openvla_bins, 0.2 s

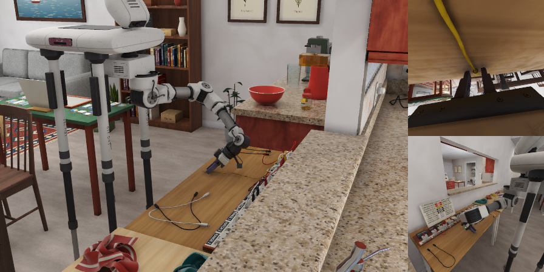R 25 167 2026, -69 64 33, -13 33 -93, 24. Base. Camera 1564, -1 -94 -33

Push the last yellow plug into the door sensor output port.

127 128 128 128 128 129 56 128 128 128
